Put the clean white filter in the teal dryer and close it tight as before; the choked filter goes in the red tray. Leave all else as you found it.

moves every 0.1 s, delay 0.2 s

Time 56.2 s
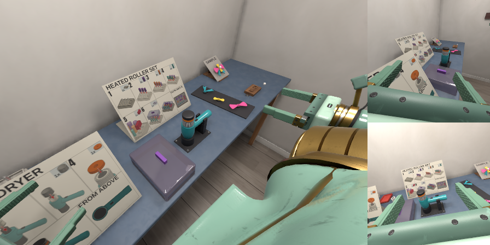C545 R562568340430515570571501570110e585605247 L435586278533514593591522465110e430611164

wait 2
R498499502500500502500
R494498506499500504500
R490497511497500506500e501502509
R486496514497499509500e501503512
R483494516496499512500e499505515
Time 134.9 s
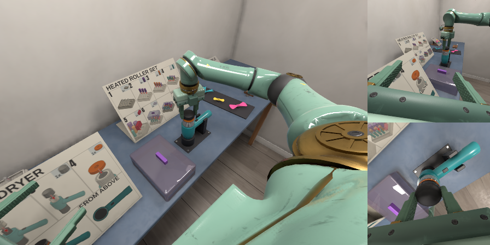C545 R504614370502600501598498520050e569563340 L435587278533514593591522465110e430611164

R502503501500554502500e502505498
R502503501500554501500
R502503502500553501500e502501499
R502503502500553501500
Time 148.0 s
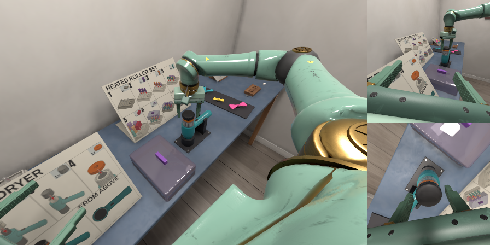C545 R504614369501600500404501474067e569546343 L435586278533514593591522465110e430611164

R500500500500485500500
hold
R500499499500500500500
R500499499500500500477
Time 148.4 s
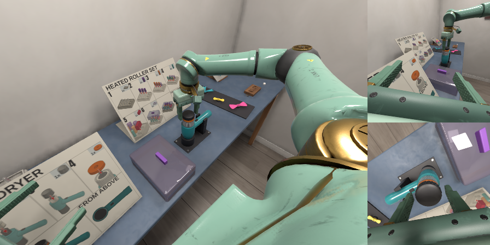C545 R504614370501600500415501448067e569545343 L435586278533514593591522465110e430611164

hold
hold
hold
R500500499500502500500
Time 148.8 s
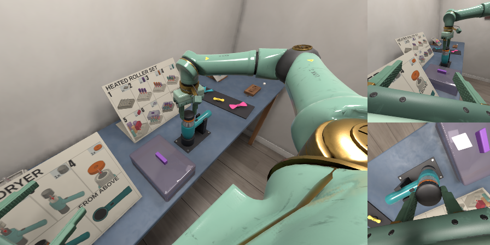C545 R504614370501600500415501448050e569545343 L435586278533514593591522465110e430611164

R500500499500511500500
R500500500500523500500
R500500500500537500500
R500500500500548500500
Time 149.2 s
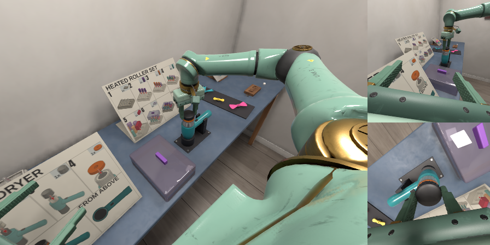C545 R504614370501600500407501464050e569545343 L435586278533514593591522465110e430611164

R500500499500552500500
R500500499500552501500
R500500499500552501500
R500500500499553501500
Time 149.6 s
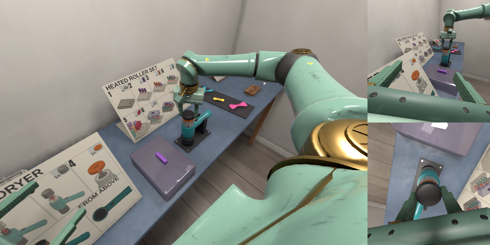C545 R504614370501600501408501539050e570548342 L435586278533514593591522465110e430611163

R500500500499553501500
R500500500500553500500
R500500500500553500500
R500501500500552500500
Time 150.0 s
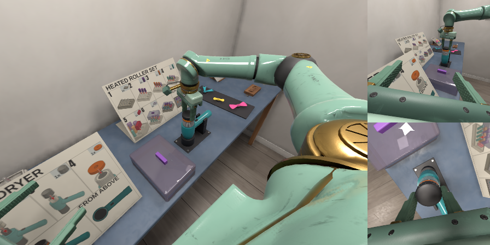C545 R504614370500600501466500594050e570550342 L435586278533514593591522465110e430611164

R500501500499552500500
R500501500499553500500
R500501500499553500500
R500501500499553501500
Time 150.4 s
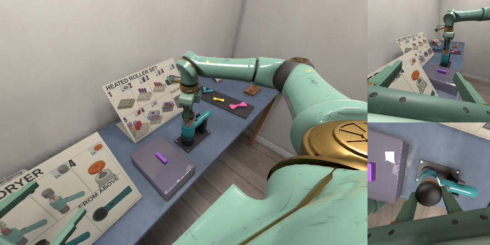C545 R504614370501600501545498590050e570553342 L435586278533514593591522465110e430611164

R500501500499553501500
R500501500499553501500
R500501500499552501500
R500501500500552502500
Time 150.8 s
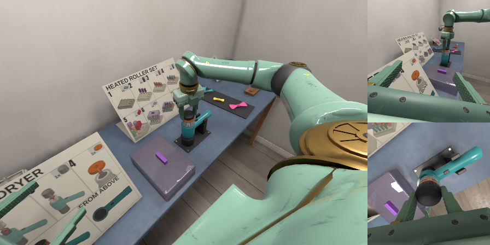C545 R504614370502600501596498529050e570555342 L435586278533514593591522465110e430611164

R500501500500553502500
R500501500500553501500
R500501500500553501500
R500501500500552501500
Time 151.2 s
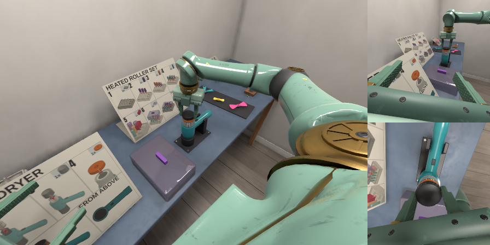C545 R503614370502600500587499450050e569559341 L435586278533514593591522465110e430611164

R500501500500552501500
R500501500500553501500
R501501500500553500500
R501501500500552500500
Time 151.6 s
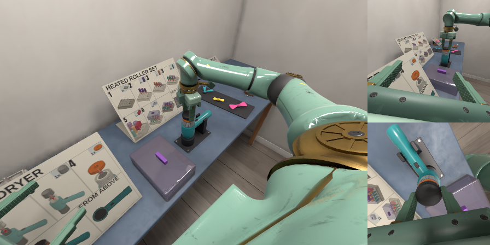C545 R503614370501600500523500403050e569562340 L435586278533514593591522465110e430611164

R501502500500552500500
R501502500500551500500
R501502500499542500500
R500502500499530500517
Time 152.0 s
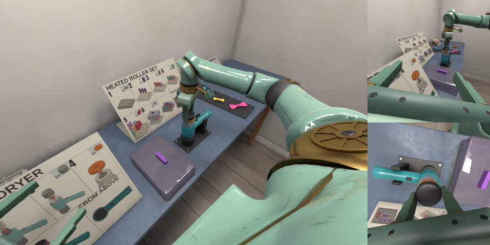C545 R503614370501600501446501416050e569566339 L435586278533514593591522465110e430611164

R500502500499516500500
hold
R500500499500500501500
R500499499
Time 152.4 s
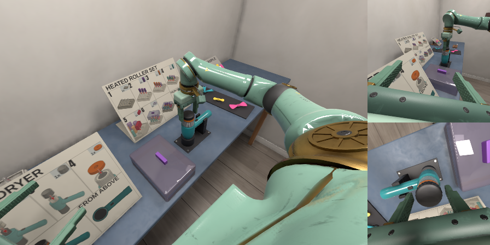C545 R503615370501600500425501434067e568568338 L435586278533514593591522465110e430611163

hold
hold
hold
R500499500500489500500
R500499499500477500500
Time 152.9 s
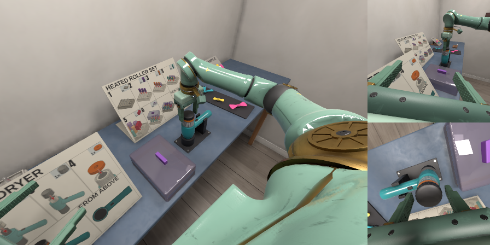C545 R503615370500600500425501434067e568568338 L435586278533514593591522465110e430611164

R501499499500466500500
R500499500500457500500
R500499500500452500500
R500499500501451500500
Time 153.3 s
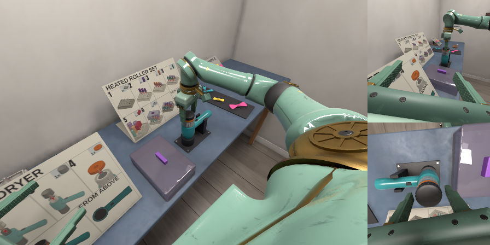C545 R503615370500600500458500409067e569565339 L435586278533514593591522465110e430611164

R500499500501452500500
R500499499500453500500
R500499499500462500500
R500499500500474500500
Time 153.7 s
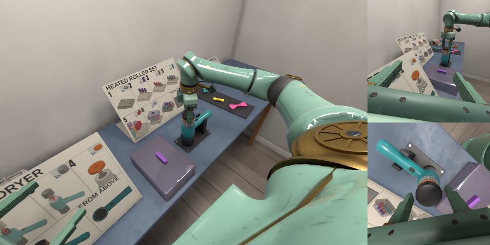C545 R503614370501600501531500405067e569561340 L435586278533514593591522465110e430611164

R500499500500486500500
hold
hold
R500500500500500500477
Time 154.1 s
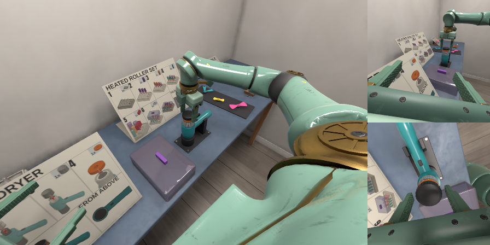C545 R503614370501600500561500421067e570560340 L435586278533514593591522465110e430611164

hold
hold
hold
R500500500500503500500
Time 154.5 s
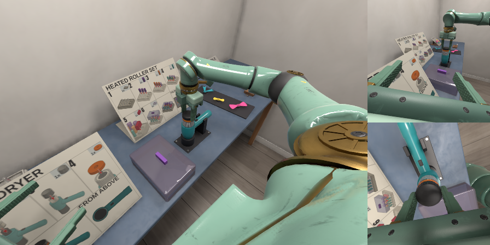C545 R503614370501600500561500421051e569560340 L435586278533514593591522465110e430611164

R500500500500514500500
R500500500500527500500
R500500500500540500500
R500500500500548500500
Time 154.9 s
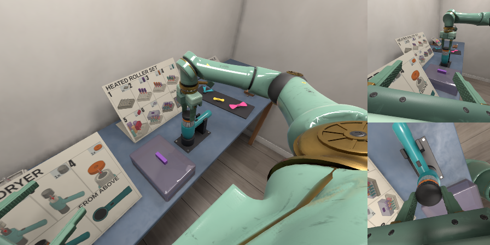C545 R503614370501600500542500409051e569561340 L435586278533514593591522465110e430611164

R500501500500544500500
R500501500500535501500
R500501500500526501500
R501501499499520500500
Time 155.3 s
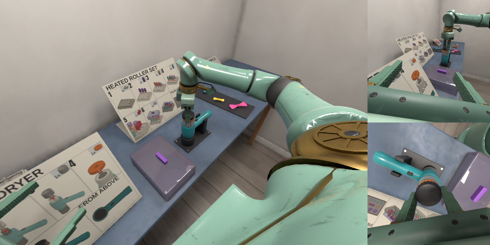C545 R503614370501600501479501402051e569564339 L435586278533514593591522465110e430611164

R501501499499518500500
R500501499500515500500
R500500500500510500500
hold
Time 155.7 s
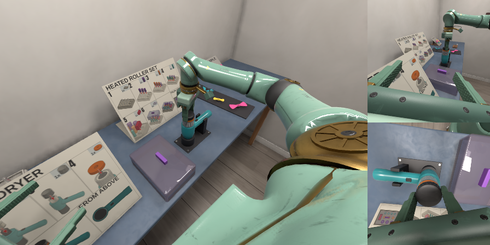C545 R503614370501600501456501410051e569565339 L435586278533514593591522465110e430611164

R500500499500502500504
R500500499500502500500
hold
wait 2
R500500499500502500521
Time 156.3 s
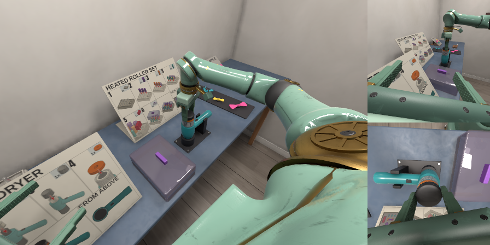C545 R503614370501600501453501412051e569566339 L435586278533514593591522465110e430611164

hold
hold
R500500500500500500500
R500497500500497500503
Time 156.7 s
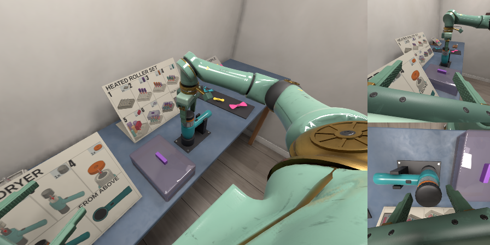C545 R503615370501600501452501412072e569566339 L435586278533514593591522465110e430611164

R500493500500491500500
R501486500500482500509
R501479499501471500500
R502475497503464502509
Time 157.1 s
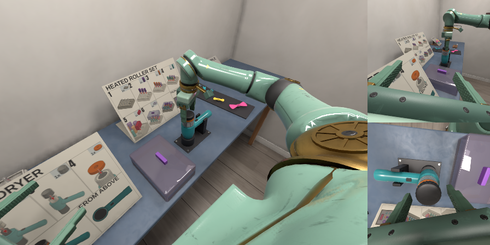C545 R503611370501600500466501406084e569563340 L435586278533514593591522465110e430611164

R505474495505461504500
R510475491510461505508
R514478487515463508500
R517480485518466509507
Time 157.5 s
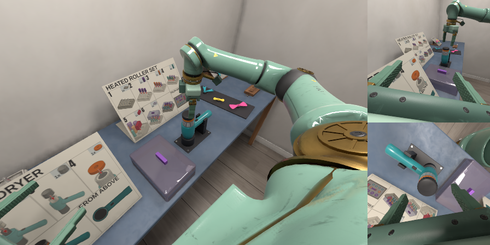C545 R506600367493599508523509403101e577556338 L435586278533514593591522465110e430611163

R517481485519469508500
R513485487517475505500
R508490491512483503500
R504495495506491502500
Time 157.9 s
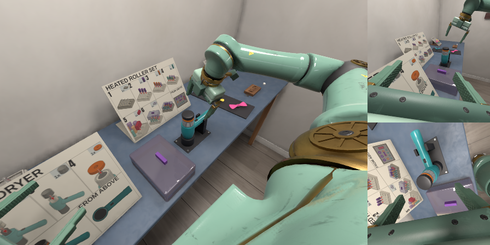C545 R512593361474593527561537430108e596545328 L435586278533514593591522465110e429611164

R501498498
hold
hold
R500499500500500500500
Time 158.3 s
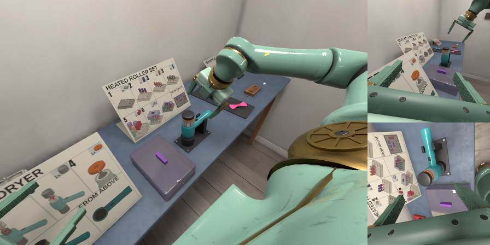C545 R513591360470591529566542438108e600542325 L435586278533514593591522465110e430611164

hold
hold
hold
hold
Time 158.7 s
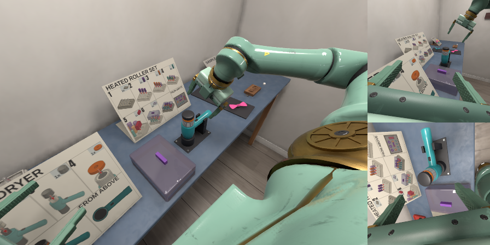C545 R513591360470591529566542438108e600542325 L435586278533514593591522465110e430611164

hold
hold
hold
hold
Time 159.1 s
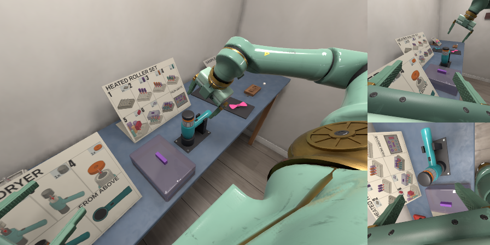C545 R513591360470591529566542438108e600542325 L435586278533514593591522465110e430611164

done
